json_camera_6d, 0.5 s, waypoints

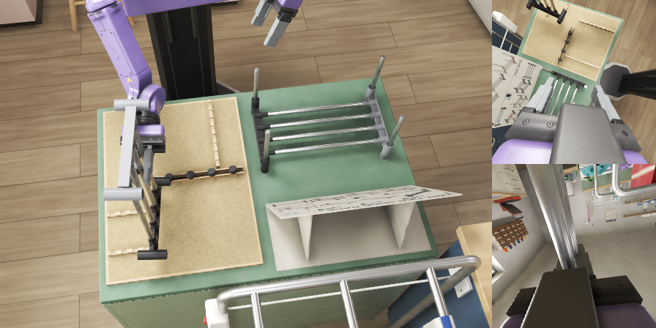R -230 29 1158, 2 88 -47, 100 -2 1, 16. L 45 -319 1269, -41 68 61, -34 -73 59, 74. Base. Camera 1357, 1 -47 -88
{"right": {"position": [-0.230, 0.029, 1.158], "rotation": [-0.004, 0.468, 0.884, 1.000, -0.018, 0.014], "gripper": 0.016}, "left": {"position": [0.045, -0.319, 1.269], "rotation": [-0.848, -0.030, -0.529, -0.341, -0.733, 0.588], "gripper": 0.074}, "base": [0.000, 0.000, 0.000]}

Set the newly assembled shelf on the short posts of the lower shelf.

{"right": {"position": [-0.230, 0.013, 1.128], "rotation": [-0.004, 0.471, 0.882, 1.000, -0.018, 0.014], "gripper": 0.000}, "left": {"position": [0.045, -0.335, 1.239], "rotation": [-0.848, -0.030, -0.530, -0.341, -0.733, 0.588], "gripper": 0.074}, "base": [0.000, 0.000, 0.000]}
